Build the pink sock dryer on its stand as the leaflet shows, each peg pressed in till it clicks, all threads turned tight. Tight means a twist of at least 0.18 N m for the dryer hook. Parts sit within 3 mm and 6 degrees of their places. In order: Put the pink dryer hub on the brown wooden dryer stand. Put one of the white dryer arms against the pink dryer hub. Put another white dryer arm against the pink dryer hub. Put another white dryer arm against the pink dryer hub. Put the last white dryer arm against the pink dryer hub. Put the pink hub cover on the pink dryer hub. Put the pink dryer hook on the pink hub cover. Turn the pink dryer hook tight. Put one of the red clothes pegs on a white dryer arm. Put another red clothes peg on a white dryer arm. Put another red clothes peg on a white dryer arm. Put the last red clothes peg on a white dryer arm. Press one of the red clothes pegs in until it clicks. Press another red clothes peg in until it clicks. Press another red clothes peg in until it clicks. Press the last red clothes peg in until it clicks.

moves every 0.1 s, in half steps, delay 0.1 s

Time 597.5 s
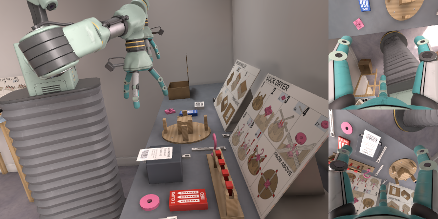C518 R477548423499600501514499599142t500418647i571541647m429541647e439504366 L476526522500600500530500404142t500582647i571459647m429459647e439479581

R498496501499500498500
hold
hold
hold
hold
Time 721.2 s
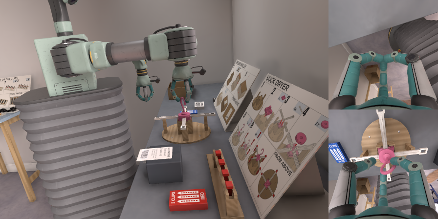C518 R516572484499600501422500437039t500473647i524513647m475514647e511510413 L465586546500600500513500401000t500508633i507496633m493497633e438517610

R501500480500658500500
R496498481500656500500
R492498481498656501500m501499499
R488498484498654501500 Lm505502497
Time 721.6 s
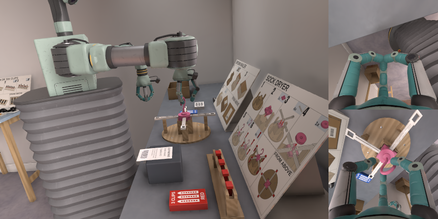C518 R517572481500600501401500516040t500473647i524514646m475514647e510516411 L465586546500600500513500401000t500508633i507496633m493497633e438517610

R488498486498640501500m502499499e495546496
R488498489500620500500
R490498492500582500500
R494498495500546500500
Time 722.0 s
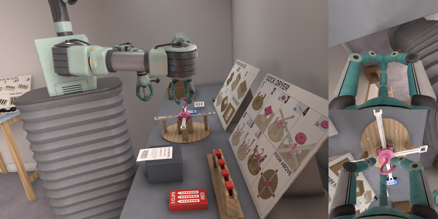C518 R515572479500600501440499580039t500473647i524514646m476514646e509523410 L465586546500600500513500401000t500508633i507497633m493497634e438517610

hold
hold
hold
hold
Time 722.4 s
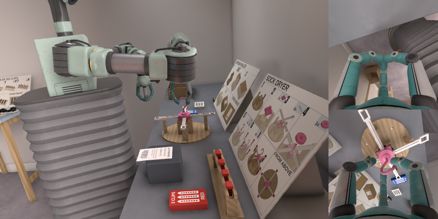C518 R515572479500600501457499590039t500473647i524514646m476514646e509525409 L465586546500600500513500401000t500508633i507497633m493497634e438517610

R497498500500508500500m502498500
R496498498500516500500
R496500498500524500500i499502501
R493500497500530500500
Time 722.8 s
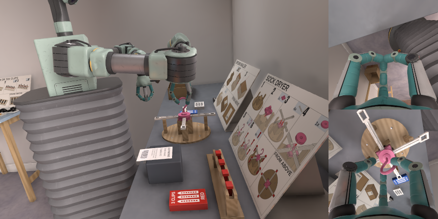C518 R515572479500600501461499592039t500473647i524514646m476514647e509525409 L465586546500600500513500401000t500508633i507497633m493497634e438517610

R493500497500534500500
R493500497500536500500
R493502497500538500500
R493502497500538500500
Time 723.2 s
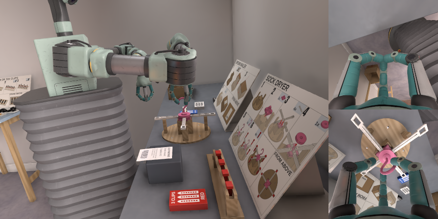C518 R514572478500600501478499598039t500473647i524514647m476514647e509526409 L465586546500600500513500401000t500508633i507497633m493497634e438517610

R493502497500538500500i500502500
R494502499500538500500 Lm505501497
R494502499498536501500
R493504500498536501500i500502500
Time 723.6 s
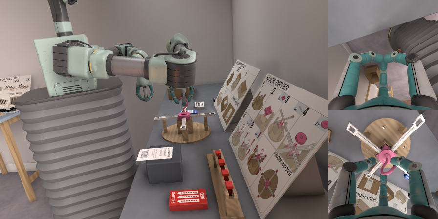C518 R513572478500600501498499600039t500473647i524513647m476515647e508528409 L465586546500600500513500401000t500508633i507497633m493497634e438517610

R493504500500534500500m502497499
R493504500500534500500m502496499
R492504499500534500500i499504500
R494504499498532501500i499505500
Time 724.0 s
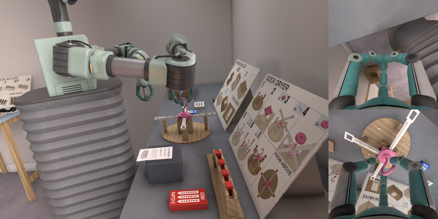C518 R513572478500600501516499599040t500473647i524511646m476516647e508530410 L465586546500600500513500401000t500508633i507497633m493497634e438517610

R494504499498532501500i499506500m502495499
R494504499498530501500
R494504499500528500500i499507501m503493499
R494506499500526500500i499508501
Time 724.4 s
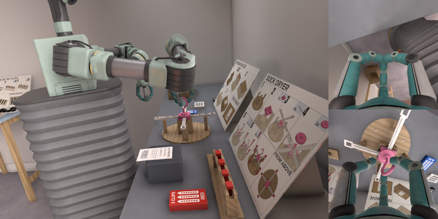C518 R512572479500600501532499595040t500473647i524511646m475517647e508532411 L465586546500600500513500401000t500508633i507497633m493497634e438517610

R494506499500520500500m503492499
Ri499509502
Ri499510502m504491499
Rm504490499
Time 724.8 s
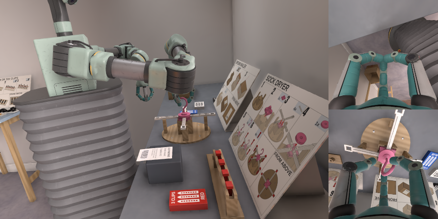C518 R512573479501600501541499591040t500473647i524511646m475517647e508533411 L465586546500600500513500401000t500508633i507497633m493497634e438517610

Ri499511501
Ri499512501m504489498
Rm505488498
Ri499513502
